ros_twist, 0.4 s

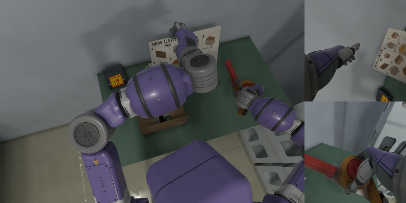R 583 -398 176, 39 -7 -92, 19 -97 15, 96, tips 13 -12 122, 21 108 123, 5 105 125, -12 100 122. L 597 31 517, 41 39 -82, -90 28 -32, 0, tips 65 -95 80, 23 -80 105, 5 -84 111, -14 -79 105. Base. Camera 234 121 987, 35 -2 -94, -5 -100 0

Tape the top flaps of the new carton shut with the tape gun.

right_twist: {linear: {x: 0.011, y: 0.188, z: 0.124}, angular: {x: -0.24, y: -0.90, z: 0.42}}
right_gripper: {position: 0.089}
right_thumb: {thumb_x: 0.000, thumb_y: 0.000, thumb_z: 0.000}
right_index: {index_x: 0.000, index_y: 0.000, index_z: 0.000}
right_middle: {middle_x: 0.000, middle_y: 0.000, middle_z: 0.000}
right_ring: {ring_x: 0.000, ring_y: 0.000, ring_z: 0.000}
left_twist: {linear: {x: 0.004, y: -0.066, z: -0.035}, angular: {x: -0.03, y: -0.01, z: 0.09}}
left_gripper: {position: 0.000}
left_thumb: {thumb_x: 0.000, thumb_y: 0.000, thumb_z: 0.000}
left_index: {index_x: 0.000, index_y: 0.000, index_z: 0.000}
left_middle: {middle_x: 0.000, middle_y: 0.000, middle_z: 0.000}
left_ring: {ring_x: 0.000, ring_y: 0.000, ring_z: 0.000}
cmd_vel: {linear: {x: 0.000, y: 0.000}, angular: {z: 0.000}}
